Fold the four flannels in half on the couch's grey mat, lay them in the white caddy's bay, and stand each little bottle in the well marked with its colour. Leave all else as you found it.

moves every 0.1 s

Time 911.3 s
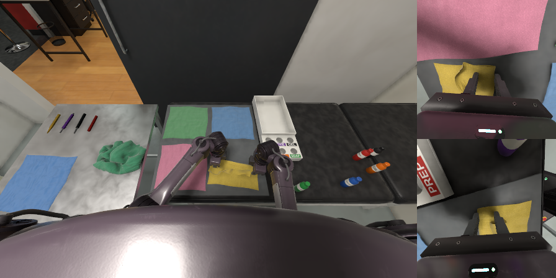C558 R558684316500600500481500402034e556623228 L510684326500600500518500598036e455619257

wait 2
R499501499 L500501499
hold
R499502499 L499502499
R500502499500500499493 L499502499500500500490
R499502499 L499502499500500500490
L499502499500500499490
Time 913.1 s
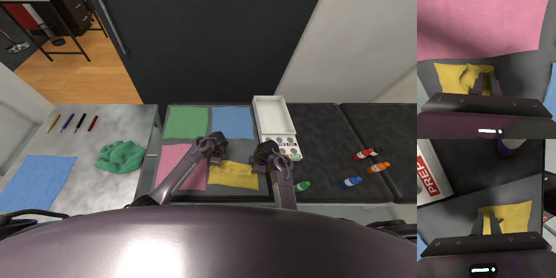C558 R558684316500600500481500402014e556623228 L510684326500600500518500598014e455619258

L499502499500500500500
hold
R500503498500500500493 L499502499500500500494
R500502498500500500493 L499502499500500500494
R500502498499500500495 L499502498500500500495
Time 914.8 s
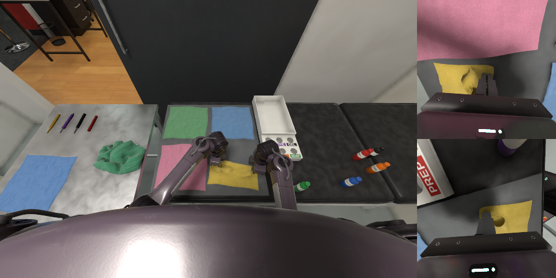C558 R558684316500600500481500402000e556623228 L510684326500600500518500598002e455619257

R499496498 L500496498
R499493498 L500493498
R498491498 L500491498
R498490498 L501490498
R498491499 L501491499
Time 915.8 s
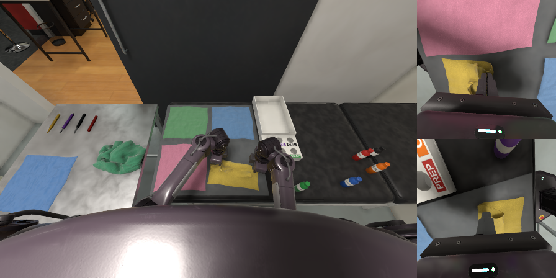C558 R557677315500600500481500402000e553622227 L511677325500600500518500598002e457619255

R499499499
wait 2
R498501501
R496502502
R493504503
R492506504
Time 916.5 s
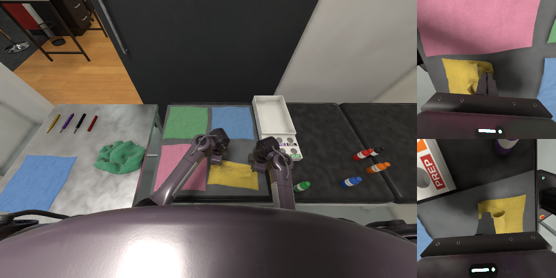C558 R556679316500600500481499402000e553623228 L511677325500600500518500598002e457619255

R492506504
R492506502
R492505498
R494503495
R496502493
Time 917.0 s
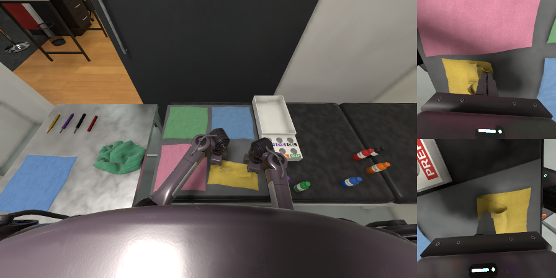C558 R552682317500600500481499402000e556623228 L511677325500600500518500598002e457619255

R497502491
R499501489
R500500487
R500499486
R500499487
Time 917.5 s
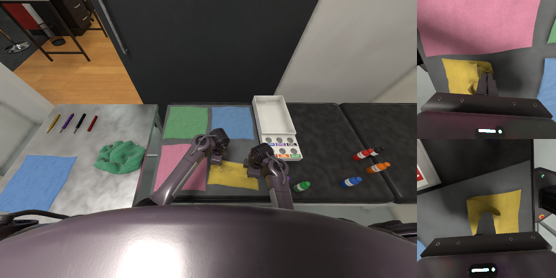C558 R551683311500600500481500402000e556622222 L511677325500600500518500598002e457619255

R501499487
R501499486
R501499486
R501499486
R501499487
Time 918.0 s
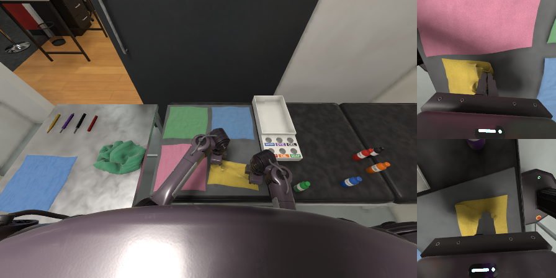C558 R552682304500600500481500402000e556620216 L511677325500600500518500598002e457619255

R501500487
R502500486
R502500486
R502500487
R502499487
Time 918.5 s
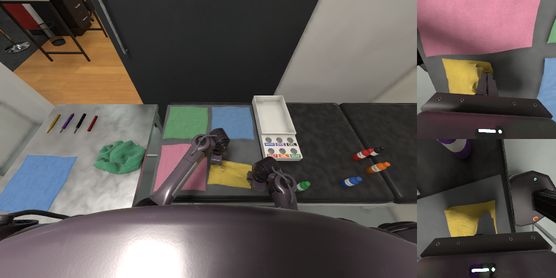C558 R553683297500600500481500402000e556618209 L511677325500600500518500598002e457619256

R502496488
R502492490
R502488493
R501486496500500499512
R501486505
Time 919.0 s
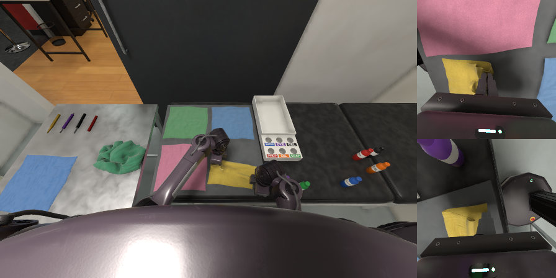C558 R555678292500600500481500402000e554616204 L511677325500600500518500598002e457619256

R502488513500500500526
R502490520
R501491523500500500540
R501491524
R501491522500500500523
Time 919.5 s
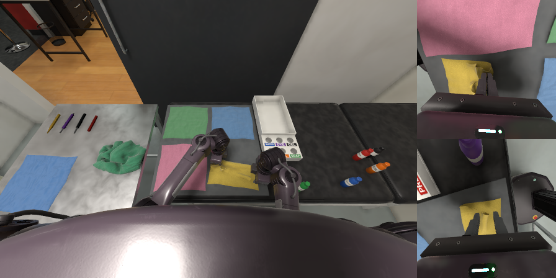C558 R556672303500600500480500402038e549620215 L511677325500600500518500598002e457619255

R501493517
R501495511
R500497505
hold
hold
hold
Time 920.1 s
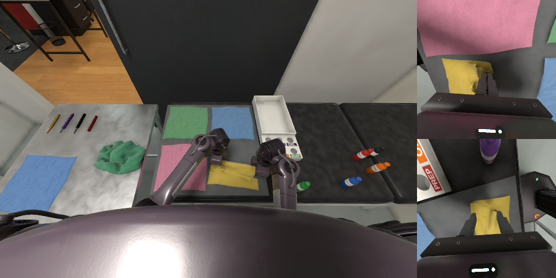C558 R557670309500600500480500402046e548621221 L511677325500600500518500598002e457619255

R499501500
R499503502
R499505504
R498506505
R497509507
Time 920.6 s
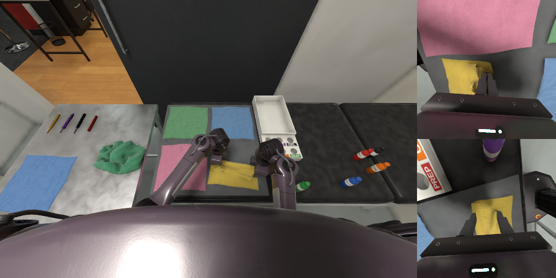C558 R556673311500600499481499402046e550622223 L511677325500600500518500598002e457619255

R496511510
R496511510
R497511509
R497511506
R498509504
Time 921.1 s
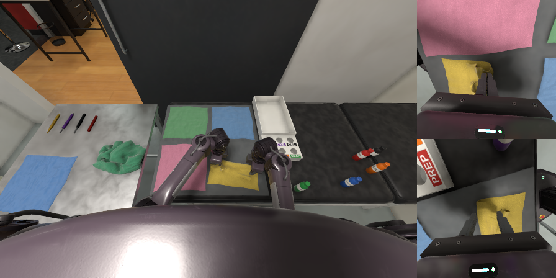C558 R555679316500600499480499402046e554623227 L511677325500600500518500598002e457619255

R498507503
R498506502
R499506500
R500505499
R500504499
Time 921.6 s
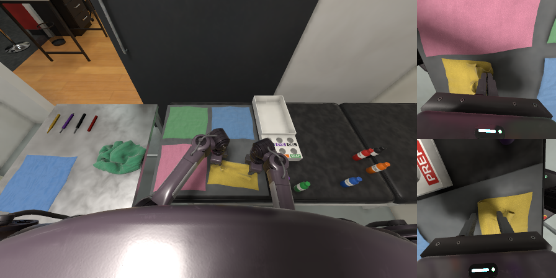C558 R554683317500600500480500402046e556623229 L511677325500600500518500598002e457619255

R499503499
R499502499
R499502499
R499502499500500500492
hold
hold
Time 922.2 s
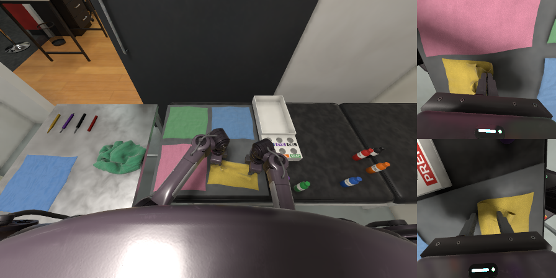C558 R554684317500600499481499402040e557623229 L511677325500600500518500598002e457619256

hold
R499502500501500500497
hold
R499502500501500500492
hold
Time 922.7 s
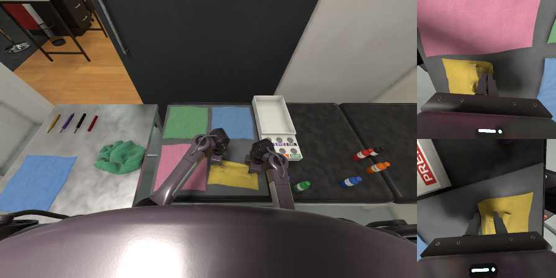C558 R554684317500600499481499402028e557623229 L511677325500600500518500598002e457619256

R500502500501500500492
hold
hold
hold
R500502500501500500490
R500502500501500500490
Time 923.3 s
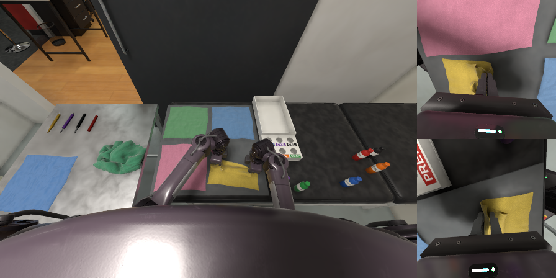C558 R554684317500600499480499402011e557623229 L511677325500600500518500598002e457619256

hold
hold
R499502500501500500494
R499502500501500500494
R500502500500500500494
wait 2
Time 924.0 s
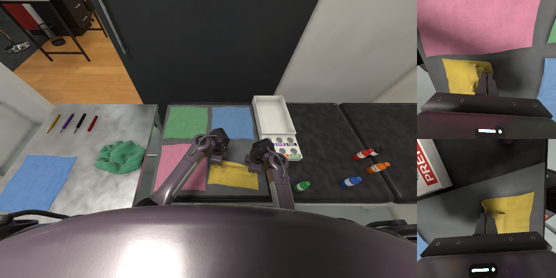C558 R554684317500600500480500402003e557623229 L511677325500600500518500598002e457619256

hold
hold
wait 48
Le499501496
hold
R499501498 L500499498
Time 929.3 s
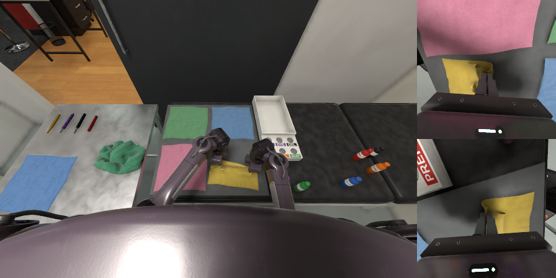C558 R554684317500600500480500402003e557623229 L511677325500600500518500598002e457620254

R499500498 L500498499
R500497498 L499497498500499500500
R500493497500499500500 L499494497
R500488497500498500500 L500492496500499500500
R500485497 L500490495500498500500
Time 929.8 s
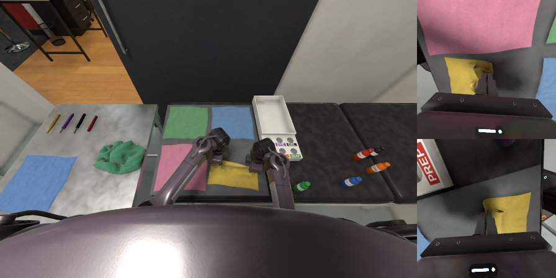C558 R554682317500600500481500402003e555623228 L511676324500600500517500599002e457620253

R500483497500498500500 L499489495500498500500
R500481497500497500500 L499488495500498500500
R501480497 L499487494500498500500
R501479497500498500500 L499485493500497500500
R501479496500497500500 L499485493500497500500
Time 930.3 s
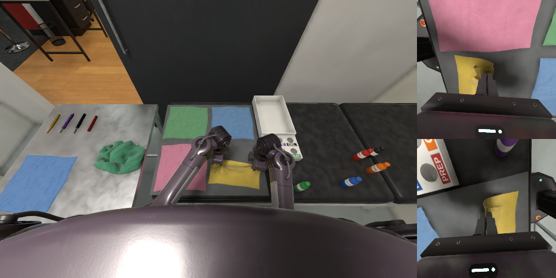C558 R555671315500600500486500401003e549622228 L511668321500600500512500599002e458621250

R500480496500497500500 L499484493500498500500e498501496
R500480496500497499500 L500483493500498500500e496501497
R501479496500497499500e495499500 L499483491500497500500
R501480496500497500500e497500499 L499482491500497500500
R501480495500497500500e499500499 L500481491500498500500
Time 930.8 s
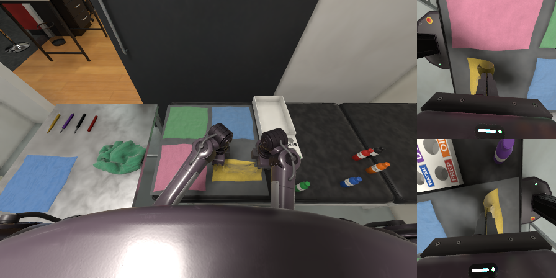C558 R556660313500600500492500400003e545622227 L511659317500600500507500600002e457621247

R501480495500497500500e501500499 L500481491500498500500
R500480495500497500500e502500500 L499481491500497500500
R500481495500498500500e502501501 L499482491500497500500
R501482495500498500500e501501502 L499483492500498500500
R501484496500498500500e501500502 L499485493500498500500e498500502
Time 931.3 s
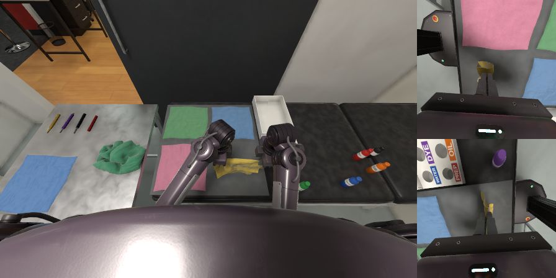C558 R556650311500600500496500400003e545622227 L511650313500600500503500600002e457621245

R500487497500498500500 L499488494e496500504
R499490497 L499491495500499500500e498500503
R499493498500499500500e511501501 L499493496
R500495499e517502499 L499495498500499500500
hold
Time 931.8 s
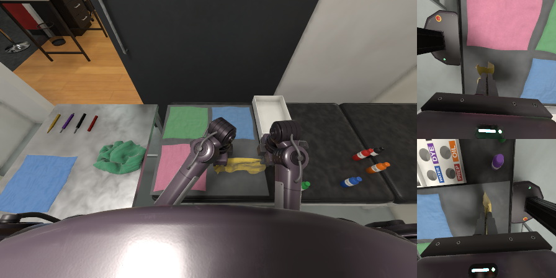C558 R557644310500600500499500400003e549622227 L511644311500600500501500600002e456621246

hold
L499500499
hold
hold
hold
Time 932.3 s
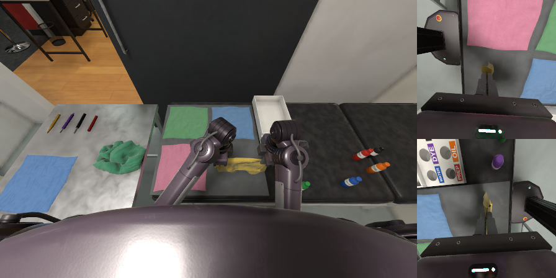C558 R557644310500600500499500400003e549622227 L511644311500600500501500600002e456621246

hold
hold
hold
hold
hold
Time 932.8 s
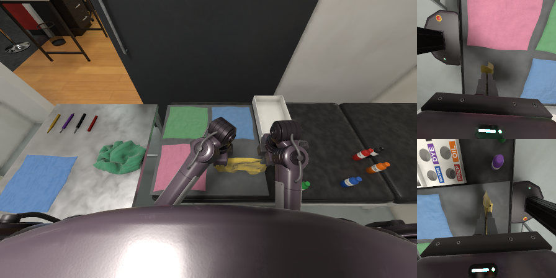C558 R557644310500600500499500400003e549622227 L511644311500600500501500600002e456621246

hold
hold
hold
hold
hold
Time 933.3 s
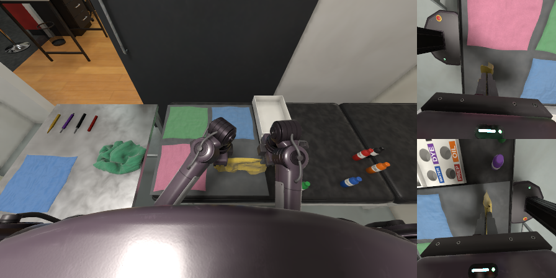C558 R557644310500600500499500400003e549622227 L511644311500600500501500600002e456621246

hold
hold
R499499498
R499499496 L499499497
R500499493 L499498493
R500499490 L499497489
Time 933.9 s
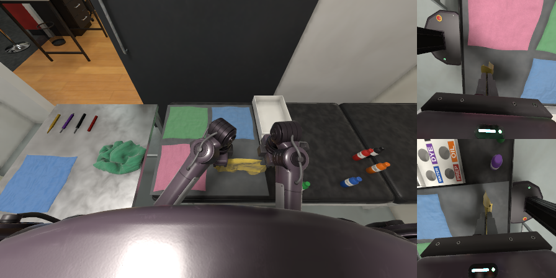C558 R557644309500600500499500400003e549622225 L511644309500600500501500600002e456622245

R500499487 L498497486e492501497
R500499485 L498498488e494501496
R501499486 L498500494
R501499491 L499500498
hold
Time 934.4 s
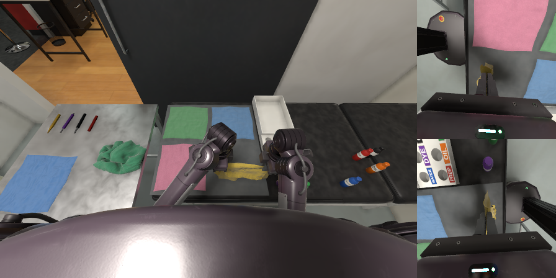C558 R557644303500600500499500400003e548621219 L510643305500600500501500600002e454622243

R499500499
hold
hold
R500499499
hold
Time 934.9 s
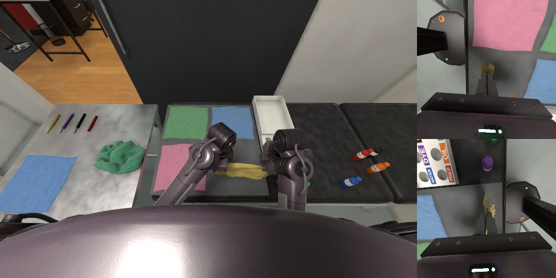C558 R557644303500600500499500400003e548621219 L510643305500600500501500600002e454622243

hold
hold
hold
hold
hold
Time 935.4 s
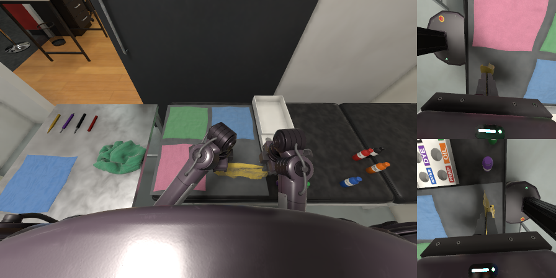C558 R557644303500600500499500400003e548621219 L510643305500600500501500600002e454622243

hold
hold
hold
hold
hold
